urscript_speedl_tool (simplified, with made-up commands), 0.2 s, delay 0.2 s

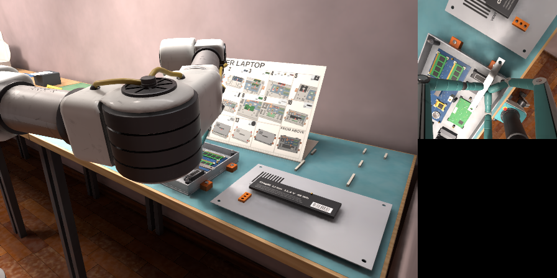R -48 378 690, 6 100 7, -59 9 -80, 7, tips 0 -15 167, 5 5 165, -6 5 165. Base. Camera 418, 0 39 92, 100 1 0

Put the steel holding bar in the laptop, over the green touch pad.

speedl(in_tool([-0.209, -0.014, 0.037, 0.05, 0.00, -0.01]), a=5)
rq_move(255)
set_thumb([0.000, 0.000, 0.000])
set_index([0.000, 0.000, 0.000])
set_middle([0.000, 0.000, 0.000])
set_base([0.000, 0.000, 0.00])
